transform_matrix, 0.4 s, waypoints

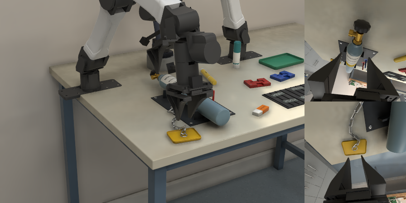R 482 -218 823, 24 -1 -97, 9 100 1, 32. L 195 -92 830, 49 -12 -86, 1 99 -13, 72. Camera 1472 -882 1403, -79 45 -41, 50 87 0
right matrix: -0.967 0.087 0.240 0.482 0.087 0.996 -0.014 -0.218 -0.240 0.007 -0.971 0.823; gripper: 0.032
left matrix: -0.870 0.006 0.494 0.195 -0.059 0.991 -0.116 -0.092 -0.490 -0.130 -0.862 0.830; gripper: 0.072

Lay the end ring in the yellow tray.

right matrix: -0.967 0.087 0.240 0.466 0.087 0.996 -0.014 -0.221 -0.240 0.007 -0.971 0.863
left matrix: -0.870 0.006 0.494 0.181 -0.059 0.991 -0.116 -0.074 -0.490 -0.130 -0.862 0.868
